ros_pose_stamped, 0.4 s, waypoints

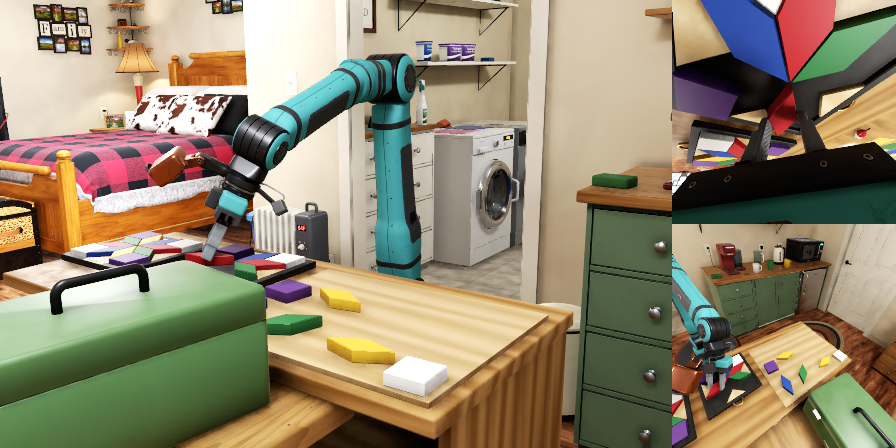R 716 135 932, 40 -26 -88, 55 84 0, 37. Camera 1343 1218 1250, -64 -74 -22, -75 66 -2
pose: {position: {x: 0.7163, y: 0.1354, z: 0.9315}, orientation: {x: 0.276, y: 0.930, z: -0.070, w: 0.235}}
gripper: {position: 0.0368}

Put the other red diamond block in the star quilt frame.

pose: {position: {x: 0.7154, y: 0.1338, z: 0.9212}, orientation: {x: 0.276, y: 0.930, z: -0.070, w: 0.234}}
gripper: {position: 0.0274}
